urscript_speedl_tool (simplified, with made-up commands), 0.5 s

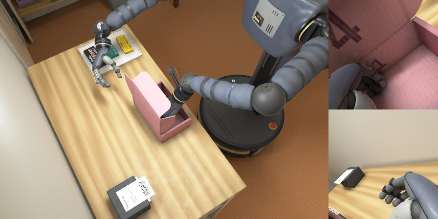R -214 982 665, 63 42 -65, -72 0 -69, 42, tips 15 19 124, 21 76 125, 4 75 125, -13 76 122, -28 78 109. L -10 1094 548, -1 100 0, 83 1 55, 51, tips 12 -14 123, 21 -80 125, 4 -79 125, -12 -80 122, -28 -81 110. Base. Camera 1891, -1 88 47, 100 1 0

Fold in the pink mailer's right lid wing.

right: speedl(in_tool([0.003, 0.013, 0.005, 0.00, 0.02, 0.00]), a=5)
right: rq_move(144)
right: set_thumb([0.000, 0.000, 0.000])
right: set_index([0.000, 0.000, 0.000])
right: set_middle([0.000, 0.000, 0.000])
right: set_ring([0.000, 0.000, 0.000])
right: set_little([0.000, 0.000, 0.000])
left: speedl(in_tool([0.000, 0.001, 0.001, 0.00, 0.00, 0.00]), a=5)
left: rq_move(125)
left: set_thumb([0.004, -0.001, 0.002])
left: set_index([0.000, 0.000, 0.000])
left: set_middle([0.000, 0.000, 0.000])
left: set_ring([0.000, 0.000, 0.000])
left: set_little([0.000, 0.000, 0.000])
set_base([0.000, 0.000, 0.000])
